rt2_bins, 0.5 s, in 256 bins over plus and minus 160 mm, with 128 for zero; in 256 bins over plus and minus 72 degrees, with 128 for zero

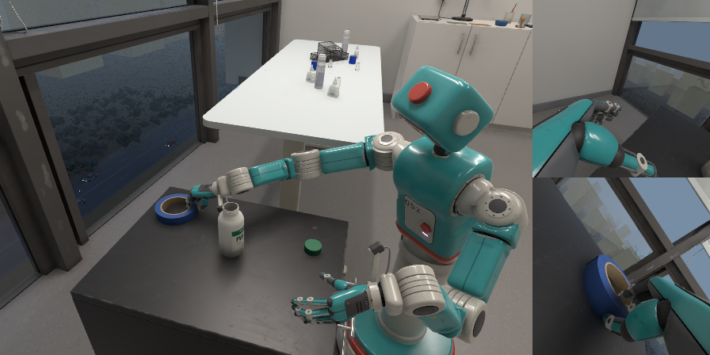R 577 -355 17, 31 -24 -92, 73 -57 39, 7, tips 10 18 82, 11 41 83, 4 29 44, -7 26 39, -14 26 35. L 526 101 147, 31 -88 -35, -95 -33 0, 63, tips 10 8 81, 14 -69 82, 3 -70 83, -8 -70 80, -19 -69 68. Camera 784 378 591, -43 -73 -53, -87 49 4

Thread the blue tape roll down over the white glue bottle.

0 127 129 146 128 128 128 255 128 128 128 128 128 128 128 128 127 128 128 128 128 129 128 128 128 128 128 128 128 0 128 128 128 128 128 128 128 128 128 128 128 128 128 128 128
